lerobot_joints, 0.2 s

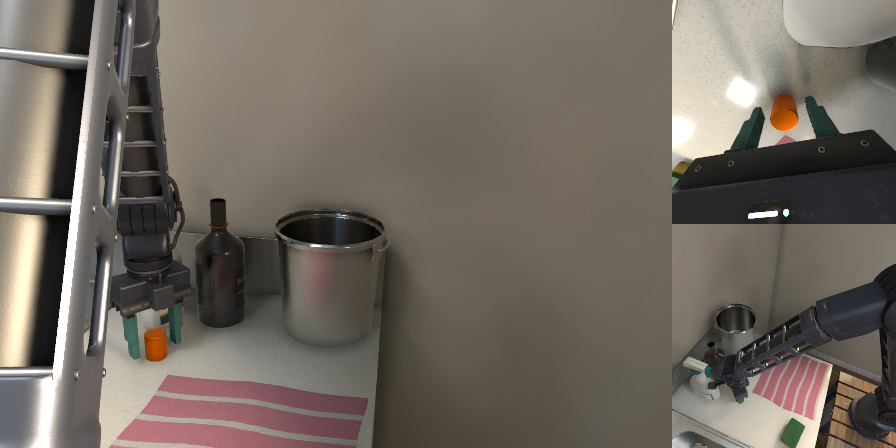R joints -8 27 10 114 -7 40 -28, 750 101 25, 0 0 -100, 77 -64 0, 58. Camera 32 -256 497, 94 10 -33, 12 -99 3
{"j1.pos": -8.5, "j2.pos": 26.9, "j3.pos": 9.7, "j4.pos": 113.5, "j5.pos": -6.6, "j6.pos": 40.1, "j7.pos": -27.9, "grip.pos": 53}

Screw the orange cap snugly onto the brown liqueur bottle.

{"j1.pos": -8.5, "j2.pos": 26.9, "j3.pos": 9.7, "j4.pos": 113.6, "j5.pos": -6.5, "j6.pos": 40.0, "j7.pos": -27.6, "grip.pos": 16}
